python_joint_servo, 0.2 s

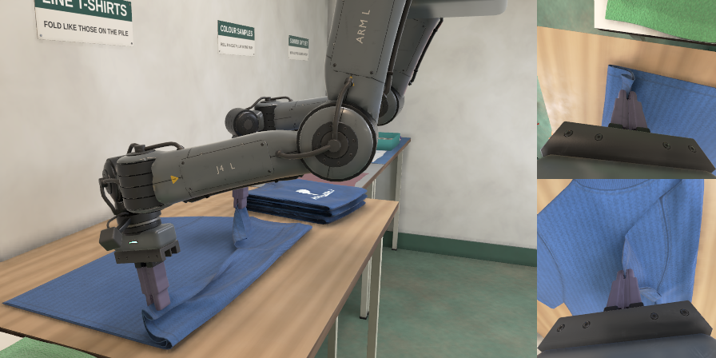R joints 15 6 -2 72 -51 -82 -39, 491 -222 94, 3 0 -100, -100 -1 -3, 3. L joints 4 0 11 78 -43 -95 -58, 385 260 58, -21 0 -98, 98 0 -21, 4. Torso joints 635. Base. Camera -89 853 423, 41 -89 -21, -91 -42 0
right.servo_j([0.255, 0.105, -0.038, 1.259, -0.895, -1.425, -0.676])
right.gripper.move(0.003)
left.servo_j([0.063, -0.007, 0.196, 1.366, -0.749, -1.658, -1.009])
left.gripper.move(0.004)
torso.move(0.635)
base.move(0.000, 0.000, 0.000)

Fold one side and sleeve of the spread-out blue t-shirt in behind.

right.servo_j([0.325, 0.110, -0.067, 1.127, -0.860, -1.404, -0.699])
right.gripper.move(0.000)
left.servo_j([0.063, -0.008, 0.197, 1.366, -0.750, -1.659, -1.010])
left.gripper.move(0.003)
